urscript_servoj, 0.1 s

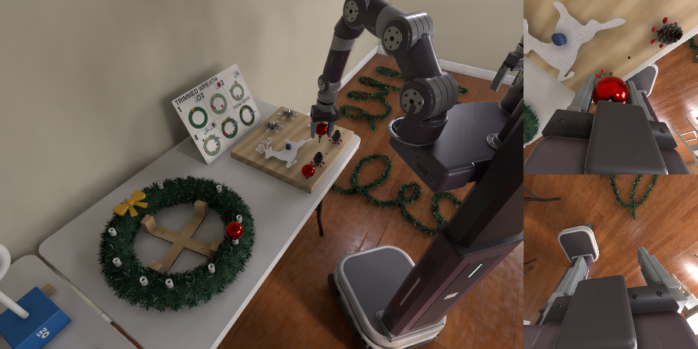R joints 45 11 38 96 0 35 -45, 316 -440 1066, 0 0 -100, 0 -100 0, 94. L joints 13 46 26 97 2 12 -25, 415 267 903, 0 -1 -100, -18 -98 1, 56. Torso joints 834. Base. Camera -489 774 1652, 69 -20 -70, -27 -96 0
servoj([0.7789, 0.1896, 0.6679, 1.6680, 0.0010, 0.6175, -0.7797]) # right
rq_move(0) # right
servoj([0.2242, 0.7971, 0.4496, 1.6952, 0.0303, 0.2013, -0.4314]) # left
rq_move(103) # left
set_torso([0.834])
set_base([0.000, 0.000, 0.0000])

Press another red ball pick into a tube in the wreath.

servoj([0.7777, 0.1897, 0.6678, 1.6677, -0.0002, 0.6173, -0.7775]) # right
servoj([0.3519, 0.7638, 0.4338, 1.7047, -0.0075, 0.2486, -0.5296]) # left
rq_move(130) # left
set_base([0.000, 0.000, -0.0005])
